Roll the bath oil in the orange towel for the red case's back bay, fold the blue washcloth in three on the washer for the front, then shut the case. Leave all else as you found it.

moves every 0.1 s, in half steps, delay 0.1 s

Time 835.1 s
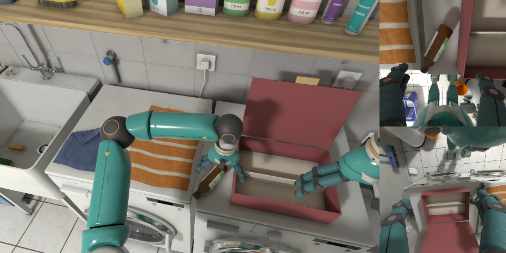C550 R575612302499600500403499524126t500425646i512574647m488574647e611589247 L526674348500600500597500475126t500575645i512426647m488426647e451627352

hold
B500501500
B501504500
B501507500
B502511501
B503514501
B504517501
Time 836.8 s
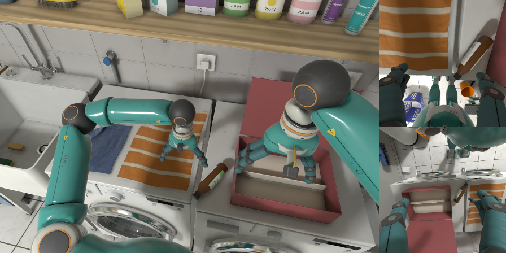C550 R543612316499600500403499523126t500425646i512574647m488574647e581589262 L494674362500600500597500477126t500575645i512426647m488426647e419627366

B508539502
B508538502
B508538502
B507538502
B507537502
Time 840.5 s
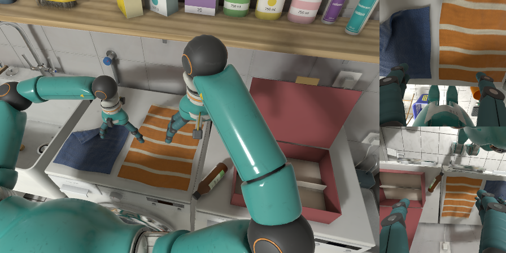C550 R507614339499600510400499505126t500425646i512574647m488574647e534594277 L438674386501600500598499479126t500575645i512426647m488426647e363627388

R562522492504478501500e530530473
R562528492504474501500e531534475
R561532493506472500500e531538478
R557538495503468500500e533540482
R551544500503464500500e533540488
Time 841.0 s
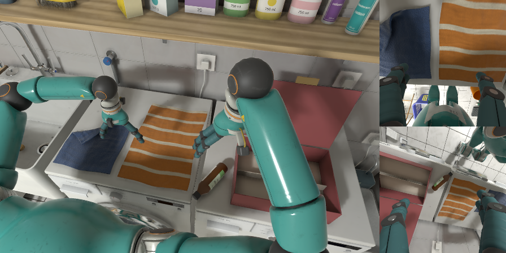C550 R524621337495599514402497481126t500425646i512574647m488574647e543604270 L438674386500600500598499479126t500575645i512426647m488426647e363627388

R545548503503462500500e533542493
R538552507503458500500e533544502
R532556513500454500500e531544509
R525558517499452499500e527540516
R515558519500448497500e527540521
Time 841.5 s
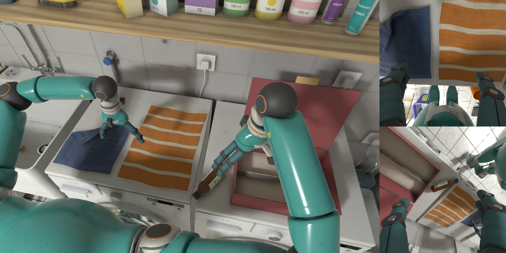C550 R535635339488599512417497444126t500425646i512574647m488574647e552616269 L438674386500600500598499479126t500575645i512426647m488426647e363627388

R507556521501446496500e525540526
R500554525501444496500e521534533
R494552528499442496500e518528538
R487548530499440493500e515522541
R481544530500440492500e511518540
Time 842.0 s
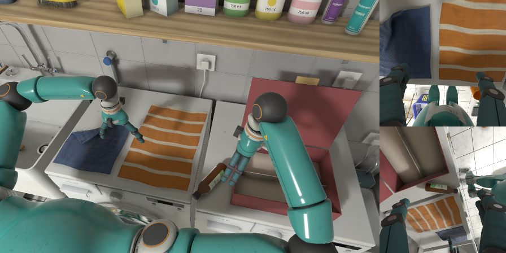C550 R535650346487599506457500410126t500425646i512574647m488574647e559626277 L438674386500600500598499479126t500575645i512426647m488426647e363627388

R480540528500442492500e508512540
R479536524499442490500e502510540
R477530522499444490500e501504538
R477526522497446489500e498496538
R479522518497450489500e495492535
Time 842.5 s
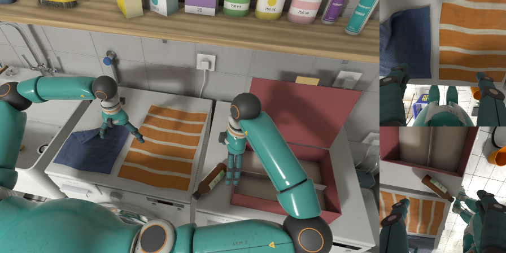C550 R530660353495600500511500401126t500425646i512574647m488574647e560629288 L438674386500600500598500479126t500575645i512426647m488426647e363627388

R480518517497454489500e494490531
R483516514497456489500e494490528
R484512513497458489500e493488527
R487510510496464490500e491486525
R489508508496468490500e493486518
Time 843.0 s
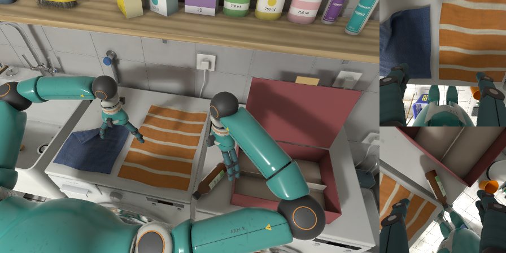C550 R525664357507600497550493414126t500425646i512574647m488574647e559626297 L438674386500600500598500479126t500575645i512426647m488426647e363627388

R491506506497472491500e493488515
R493504504497478491500e494488511
R496502504499482493500
R497502503499486496500
R499502501497492497500
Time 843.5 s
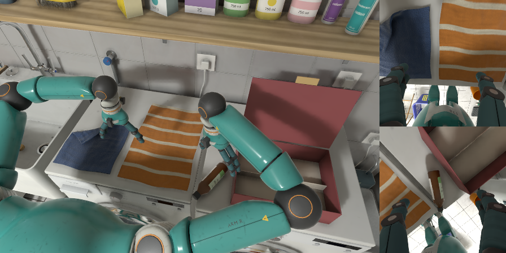C550 R523666358516599497568487428126t500425646i512574647m488574647e557623301 L438674386500600500598500479126t500575645i512426647m488426647e363627388

R499500501499496499500
hold
R500500500
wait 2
R500514500t500505500i500495500m500495500 L501502496500490500500t500493500i500507500m500507500
R500528500 L502506490500478500500t500488500i500512500m500512500
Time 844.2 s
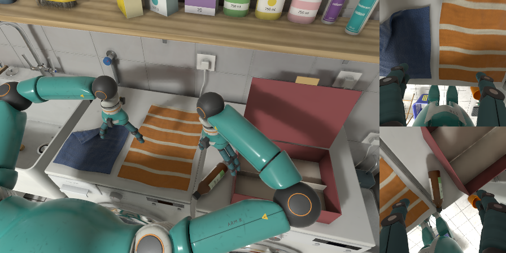C550 R523666359517599496570486430126t500425646i512574647m488574647e557623302 L438674386500600500598500479126t500575645i512426647m488426647e363627388

R501546499 L502510484500462500500t500489500i500511500m500511500
R501556499t500504500i500496500m500496500 L502512479500450500500t500491500i500511500m500511500
R500550500t500501500i500500499m500500499 L502516476500442500500t500493500i500511500m500511500
R500536500t500509503i500493502m500493502 L503516475500438500500t500494500i500511500m500511500
R500518500t500501500i500499500m500499500 L503516475500438500500t500494500i500511500m500511500
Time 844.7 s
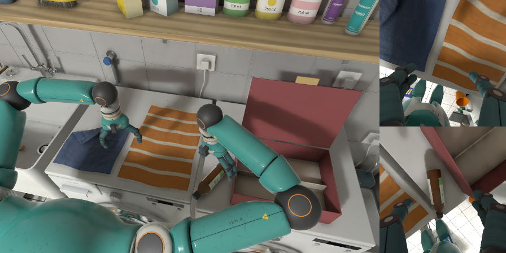C550 R523677359517598496570485430118t500432646i512567647m488567647e558625301 L438677381500600500599500516100t500560646i512443647m488443647e364626388

Rt500509502i500492502m500492502 L502516473500438500500t500494500i500511500m500511500
Rt500520502i500484502m500484502 L502516473500436500500t500493500i500511500m500511500e506484494
Rt500502500i500498500m500498500 L503516475500436500500t500492500i500511500m500511500e506484494
Rt500491497i500507498m500507498 L503516475500436500500t500491500i500512500m500512500e507488496
L503516475500438500500t500491500i500512500m500512500e507488496
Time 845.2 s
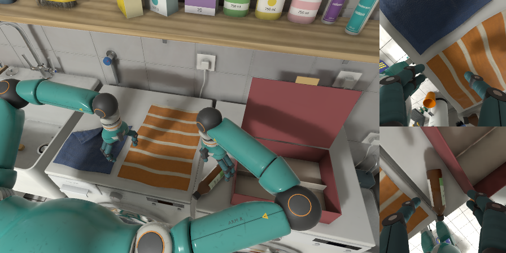C550 R523680359517599496570486430091t500447649i512555649m488555649e558626301 L439682374500600500573500569074t500550646i512459647m488459647e365623387

L503514475500440500500t500491500i500512500m500512500
Rt500498499i500502499m500502499 L502514476500444500500t500491500i500506500m500506500
L502510482500458500500t500489500i500505500m500505500
L502506490500472500500t500488500
L500504494500484500500t500496499i500505499m500505499
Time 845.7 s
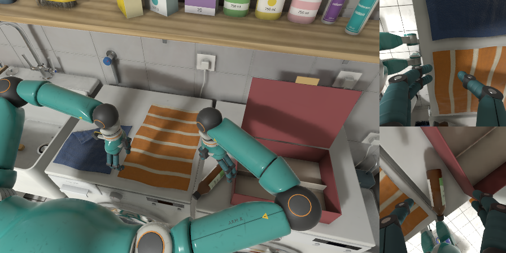C550 R523680359517599496570486430114t500434645i512565647m488565647e558626301 L439685368500600500529500596047t500537646i512472647m488472647e367620386

Lt500486496i500512497m500512497
Lt500495499i500503499m500503499
Lt500486497i500507498m500507498
R500502500t500506500i500495500m500495500 Lt500503501i500494501m500494501
R499516501500498500500t500514500i500488500m500488500
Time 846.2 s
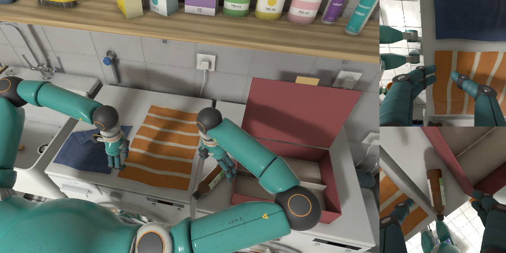C550 R523680359517599496570486430114t500434645i512565646m488565646e558626301 L439686367500600500522500597025t500523644i512480645m488480645e367620386

R497534503500496500500t500512500i500488500m500488500 Lt500506502
R494554503500496500500t500508500i500488500m500488500e499502507 Lt500503501
R493568504500494500500t500504500i500488500m500488500
R494568503t500504500i500488500m500488500
R499562501500498500500t500505500i500488500m500488500
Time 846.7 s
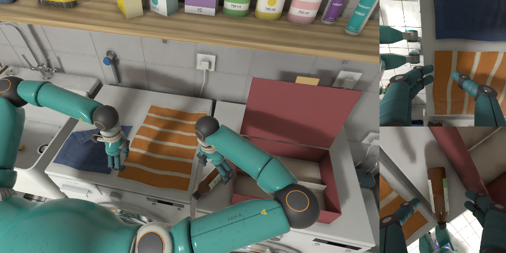C550 R522691359517598497572485432085t500447646i512549646m488549646e558627303 L439686367500600500522500597034t500527645i512475646m488475646e367620386

R500550500t500508500i500488500m500488500
R500538500t500509500i500488500m500488500
R500520500t500509500i500488500m500488500
R500506500t500509500i500490500m500490500
Rt500512500i500495500m500495500
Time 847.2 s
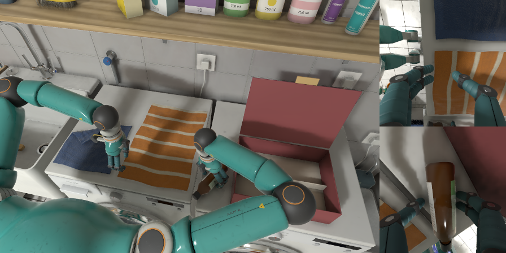C550 R522703360517598497572485433058t500457645i512532647m488532647e559630305 L439686367500600500522500597034t500527645i512475646m488475646e367620386

Rt500512500i500501500m500496500
Rt500505500i500499500m500499500
Rt500507498i500492498m500492498
Rt500518494i500481495m500482495
Rt500531488i500474491m500473490
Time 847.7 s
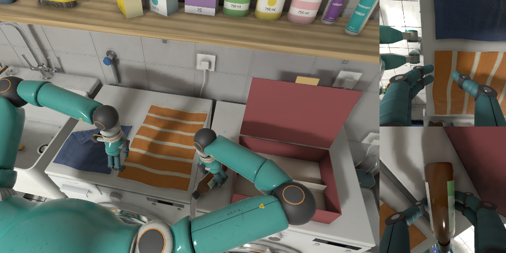C550 R522703360517598497572485433042t500468646i512526646m488526647e559630305 L439686367500600500522500597034t500527645i512475646m488475646e367620386

Rt500532487i500475491
Rt500534486i500474490m500473490
Rt500533487i500474491m500474490
hold
Rt500532488i500475491
R499496501
Rt500531488m500475491
hold
R499496499t500530489i500476492
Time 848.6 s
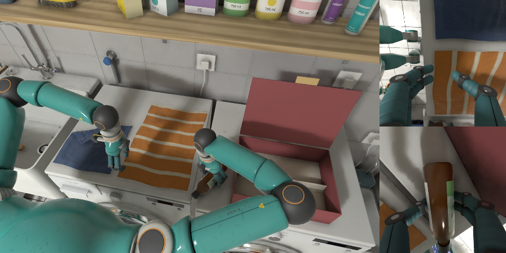C550 R522703360517598497572485433038t500469645i512524646m488523646e559630305 L439686367500600500522500597034t500527645i512475646m488475646e367620386

hold
R500486500m500476491
R500466500500502500500t500529489
R489446508500512500500t500529490i500477492
R467430521500528500500t500528490m500477492
R442442538500540500500e470472566
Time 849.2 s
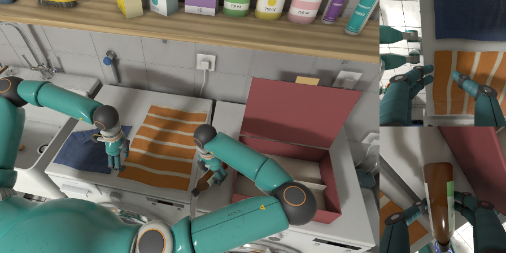C550 R521697360517598496570485430038t500469645i512524646m488524646e558629305 L439686367500600500522500597034t500527645i512475646m488475646e367620386

R422472552500550500500e455472592
R412496559500556500500
R409504561499556501500 L500500500
R409504561500556500500
R408502560500556500500t500527491i500478493
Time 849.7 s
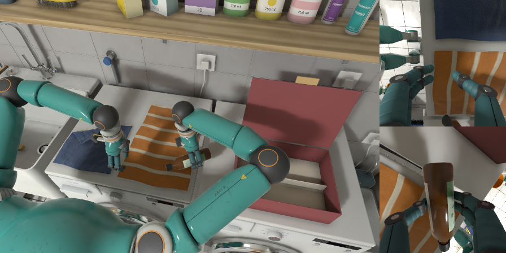C550 R501690374513598489531485406038t500469645i512524646m488524647e546624329 L439686367500600500522500597034t500527645i512475646m488475646e367620386

R408504560501556501500e429494573
R413508557501554501500
R432518545503542500500m500478492
R459532526503526500500t500526491i500479492
R483538511501512501500
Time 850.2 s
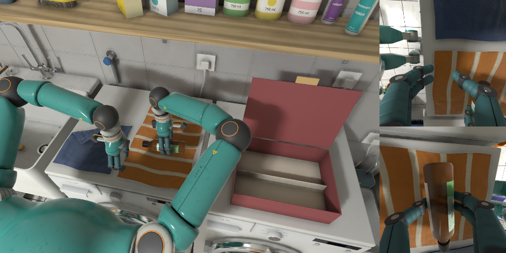C550 R477693389507598484484485403038t500468645i512524647m488524647e528624349 L439686367500600500522500597034t500527645i512475646m488475646e367620386

R496536504
R501524501
R501510499500500500500
hold
hold
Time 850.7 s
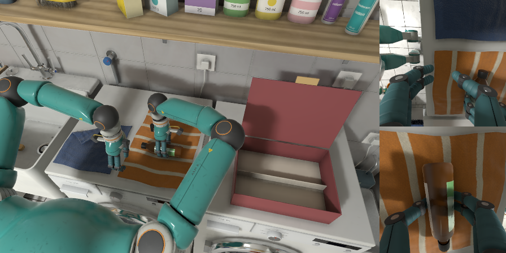C550 R475702391505598483478485404038t500468645i512523646m488524647e526628351 L439686367500600500522500597034t500527645i512475646m488475646e367620386

hold
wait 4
R500500500t500514497i500489497m500488497
Rt500499500i500499500m500499500
Rt500499500i500501500m500501500
Rt500498500i500503500m500503500
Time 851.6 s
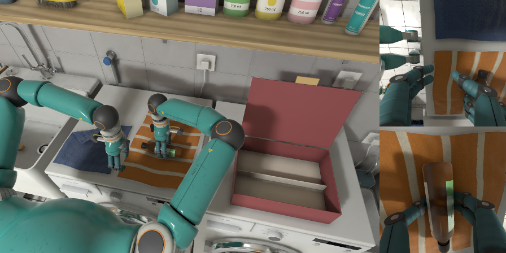C550 R475702391505598483478485404041t500466645i512524647m488524647e526629351 L439686367500600500522500597034t500527645i512475646m488475646e367620386

Rt500498500i500504500m500504500
Rt500493500i500512500m500512500
Rt500488500i500514500m500515500
Rt500492500
Rt500499500
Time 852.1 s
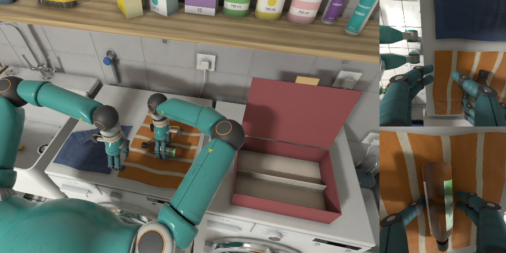C550 R475702391505598484478485404063t500457646i512536647m488537647e526628351 L439686367500600500522500597034t500527645i512475646m488475646e367620386

hold
hold
hold
R500492500503500500500
R500478500508500503500
R500462497513500504500
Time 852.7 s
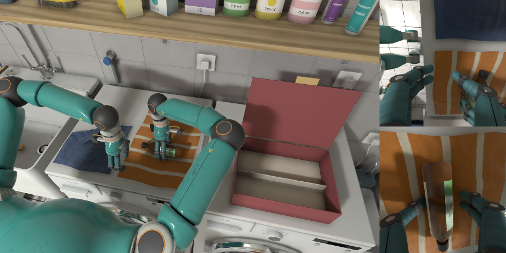C550 R475701391505599484478486403066t500458645i512540647m488541647e526628351 L439686367500600500522500597034t500527645i512475646m488475646e367620386

R500452497517500506500
R501450499517502506500
R501456499516502504500e516472473
R500472500510500504500
R500488500
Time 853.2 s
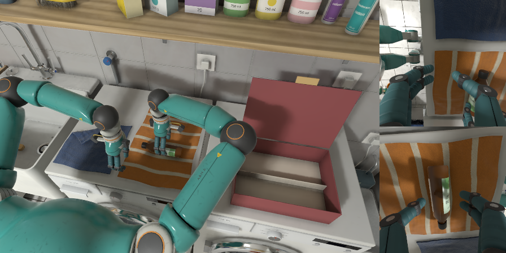C550 R475690390501600499478499403066t500458645i512540647m488541647e532622344 L439686367500600500522500597034t500527645i512475646m488475646e367620386

R500498500500500500500
hold
hold
R506500483t500509500i500492500m500492500 L503508500
R513500462t500512500i500488500m500488500 L507518499
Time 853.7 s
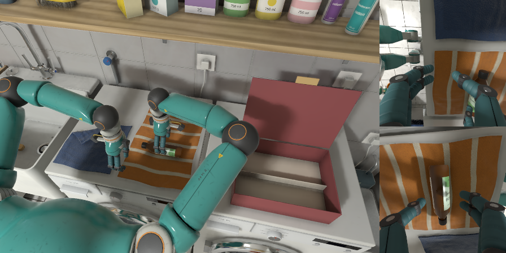C550 R475688390500600500478500402066t500458645i512540647m488541647e532621343 L439686367500600500522500597034t500527645i512475646m488475646e367620386

R523500435t500512500i500488500m500488500 L511532497497502500500
R531502411499502501500t500503499i500497499m500497499 L513544496
R533518400t500514496i500489497m500489497 L513548496
R535534401497502500500t500503499i500498499m500497499e550508437 L511546497
R530546414t500514497i500489498m500489498e539512448 L507540499
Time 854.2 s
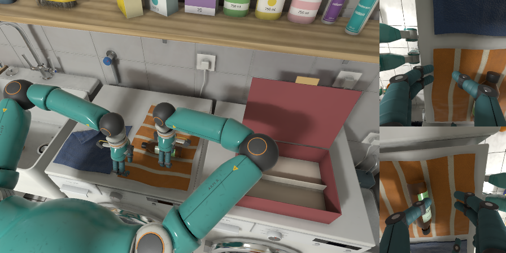C550 R481690372500600500477500403041t500471645i512528646m488529646e544621331 L442695366500600499523501597035t500527645i512475646m488475646e371625388

R520548435497502500500t500497502i500501501m500500501e527514465 L501530499499500501500
R512546461t500508499i500494499m500494499 L500524500
R506540483t500494502i500504501m500503501 L500522500
R501536496i500503501m500503501 L499520501
R500528500 L499518501
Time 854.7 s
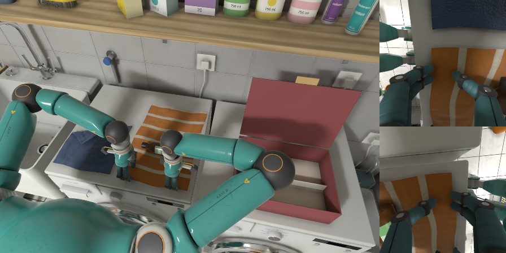C550 R487702356500600499476499403025t500479644i512522645m488522645e550624323 L443703366499600498523502597035t500527645i512475646m488475646e374629389

R500516500 L500510500
hold
Rt500496502 Lm500499501
Rt500495502m500503502 Li500499501
R501512501t500500502i500498501m500499502 Lt500497501i500503501m500503501
R501510504t500502501i500497500m500497501 L500506503t500496500i500504500m500504500
R503508506t500503501i500496500 L501506507i500505500m500505500
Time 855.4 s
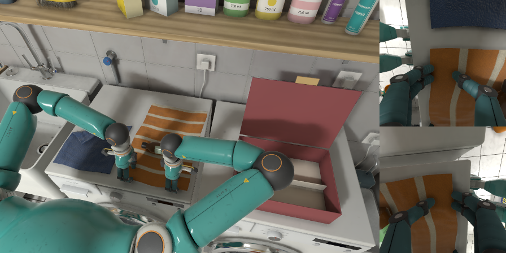C550 R487704356500600499476499403031t500476644i512525646m488524646e550626323 L443705366499600499523501597034t500527645i512476647m488476646e374630389

R501508507t500503500i500495500m500496500 L501508507t500495500i500505500m500505500
R501508507t500503501m500496501 L501506507i500505500m500504500
R501508507t500503501i500496501m500496501 L501506507t500496500i500504500m500504500
R503508506t500503501i500495500m500496501 L501508507t500496500i500505500m500504500
R503510506t500503501i500495500m500496500 L501508507t500496500i500505500m500504500
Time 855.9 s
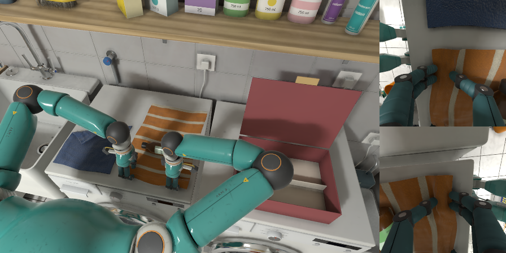C550 R487704358500600499476499403020t500482645i512519647m488519646e550626324 L443705367499600498523502597021t500520645i512482646m488482646e374631389

R503510509t500504500i500494499m500495500 L501508507m500504500
R503510509t500503501i500495500 L501506507t500497501i500504501m500504501
R503510506t500503501i500495500m500496501 L501506507t500497501i500504501m500504501
R503510506t500503501i500496500m500497501 L500508508t500497501i500504501m500504501
R503510506t500503501i500495500m500496501 L500508508t500496500i500505500m500505500
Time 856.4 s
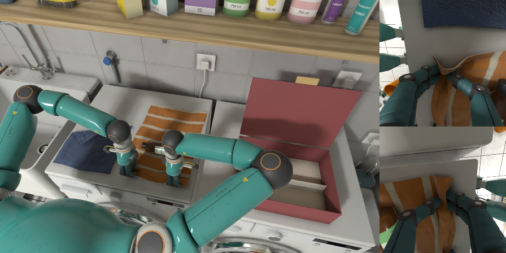C550 R487704360500600499476499403007t500489645i512512647m488513646e550626324 L444705369499600498523502597010t500515645i512488647m488487647e374631389

Rt500503501i500495500m500496500 L501508507500500500500t500496500i500505500m500505500
R503510503t500503500i500495500m500496500 Lt500496500i500505500m500505500
Rt500499500i500495500m500496500 Lt500496500i500505500m500505500
Ri500494499m500496500 Lt500496500i500505500m500505500
Rm500496500 Lt500496500i500505500m500505500
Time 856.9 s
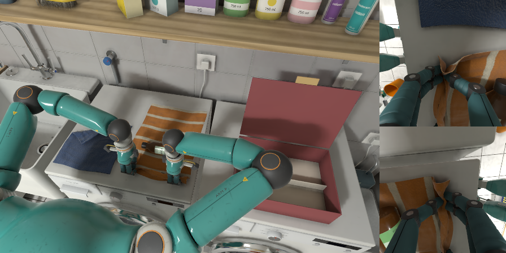C550 R488704360500600499476499403000t500492645i512508647m488508646e550626324 L444705370500600498524502597000t500510645i512495647m488494646e373631389

Ri500494499m500496500 Lt500501500i500501500m500505500
Rt500499501i500494500m500496501 Lt500487494i500510495m500509495
R503508503m500496501 L500508503t500475486i500520489m500518490
R503494506m500495500 L499492504t500467478i500526484m500524485e497490497
R503482506t500508497i500493496m500495497 L499478504e494478494
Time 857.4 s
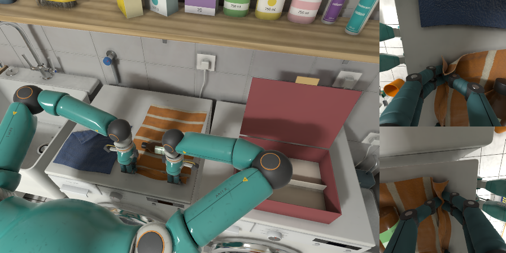C550 R487704360500600499476499403000t500489646i512504648m488504647e550626324 L444705370500600498524502597000t500507645i512497647m488501645e373631389

R500480503t500521489i500484491m500485492 L500478503t500473481m500515490e496484496
Rt500531481i500476485m500478486
Rt500533479i500474484m500476485 Lm500513491
Rt500532479
hold
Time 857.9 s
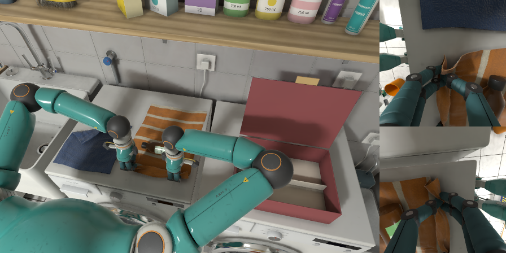C550 R488701361500600499476499403000t500492645i512501646m488502646e550625324 L444702370499600498523502597000t500503643i512497647m488507642e373628389

hold
hold
hold
R499498490496500501500 L497498489497500500500
R496494479493500501500 L496494479493500501500
R495492474493500501500 L495492474491500503500
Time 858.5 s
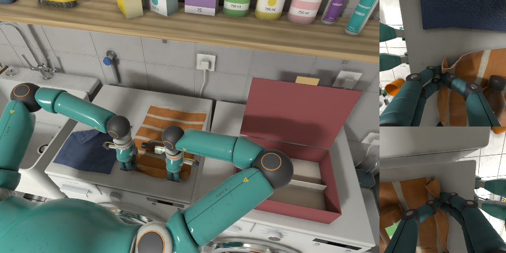C550 R487701360499600497476497403000t500492645i512501646m488502646e550625324 L444701369499600498524503597000t500503643i512497647m488507642e373628389

R495492472493500501500 L495492472491500503500
R493492470491500503500 L493492470491500503500
R493492470490500501500 L493492470491500503500
R495494472490500501500 L495492472490500501500
R495494472490500501500e499490496 L495494472490500501500
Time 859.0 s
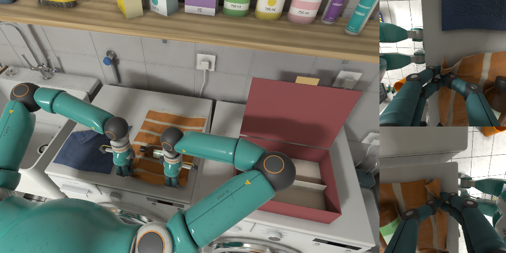C550 R486699352498600490476490403000t500492645i512501646m488502646e551624322 L442699362497599490523510597000t500503643i512497647m488507642e373628389

R493492473491500503500 L493494473491500503500
R495492477491500503500 L493494476493500501500
R497496486 L496496487496500501500
L499498496
hold
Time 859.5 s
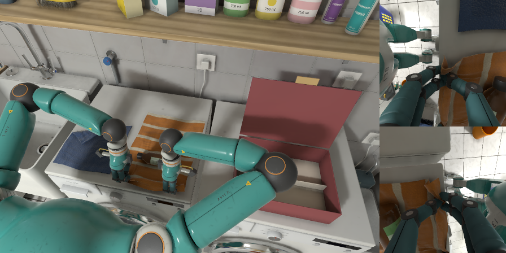C550 R484697346496598483477483404000t500492645i512501646m488502646e551623321 L440697355496598483523517596000t500503643i512497647m488507642e373628389

hold
hold
R503494511504500499500 L503492514504500499500
R505484526511500497500 L507484530511500497500
R508476540516500496500 L510476541516500496500
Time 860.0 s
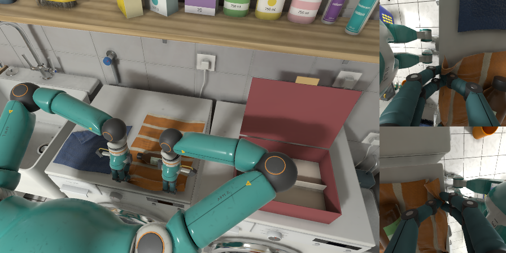C550 R485696347496599484476484404000t500492645i512501646m488502646e551623321 L441697356496599484523516596000t500503643i512497647m488507642e372628388

R511474548517500497500 L509474547517500497500
R512474552514500497500 L512472552514500497500
R514474554511500497500 L512474555511500497500
R512478555 L512478558
R512482558 L512482558
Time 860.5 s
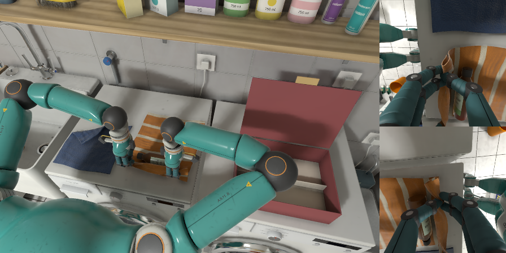C550 R488689360499600497476497403000t500492645i512501646m488502646e550621321 L444690370499600497524503597000t500503643i512497647m488507642e371623387

R514496560501500499500e486496522 L514496560
R514510557 L514510557
R510520544 L510520544
R507524530 L505524528
R504516516 L503516514
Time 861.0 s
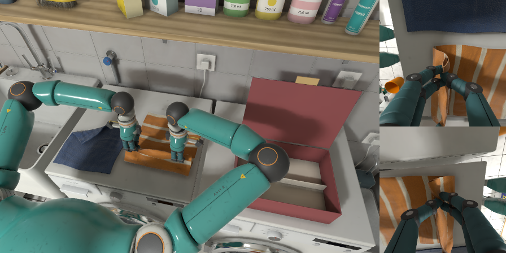C550 R491689375500600498476498403000t500492645i512501646m488502646e547622327 L447690385499600498524502597000t500503643i512497647m488507642e373626388

hold
hold
hold
R503502509t500530480i500476485m500477486 L503502509t500474482
R506504517t500520487i500486491m500488492 L504506518t500485490i500515491m500503497
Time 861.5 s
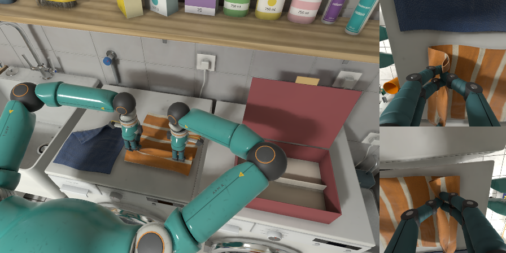C550 R491691376500600499476499403000t500492645i512501646m488502646e547623328 L448692386499600498524502597000t500503643i512497647m488507642e373628388

R505504520t500499497i500508498m500508499 L505504520t500506499i500494498m500483503
R504500518t500483500i500523500m500523501 L504498518t500522502i500479500m500474504
R501492516t500479502i500526501m500525502 L504492516t500526503i500476501
R501486513t500481502m500521501 L504488513t500525504i500479501m500477505
R501480507t500492501i500509501m500509501 L501480507t500510501i500491500m500486502e503482494
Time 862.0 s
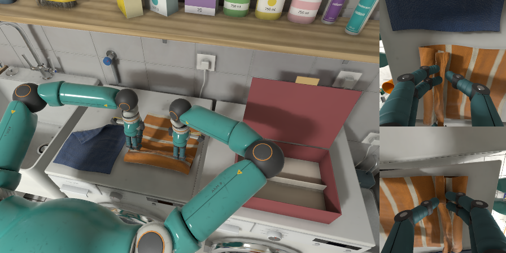C550 R493691381500600499476499403021t500480645i512518646m488518646e545623330 L449692391499600498524502597017t500519645i512482646m488488645e374628389

R500478500i500502500m500502500 L501476499t500502500i500498500e500482494
R494484489503500503500t500501500 L507484485501500496500t500498500e499488496
R487494476504500504500 L514496469501500493500e497492497
R476498456508500509500 L522498445504498490500i500501500e500492497
R468496442513500513500 L532496424507498485500e504488496
